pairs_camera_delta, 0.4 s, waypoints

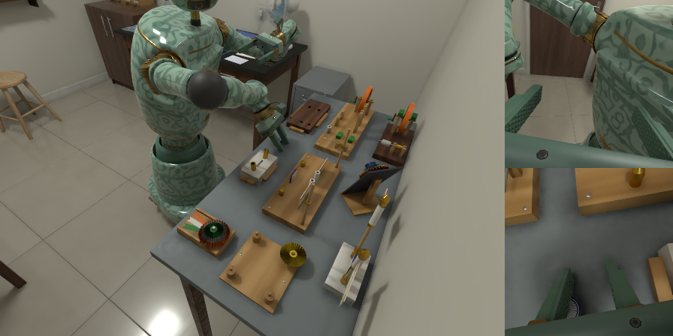R 112 -84 952, 51 79 34, -47 59 -66, 40. L -7 -437 1015, -76 57 -29, -63 -57 52, 110. Camera 597, 4 -73 -68

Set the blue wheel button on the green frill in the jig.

R: position x=+0 y=+0 z=+0 rotation rx=+0.0 ry=+0.0 rz=-0.1 grip=-40 | L: position x=+0 y=+0 z=+0 rotation rx=-0.1 ry=+0.1 rz=+0.0
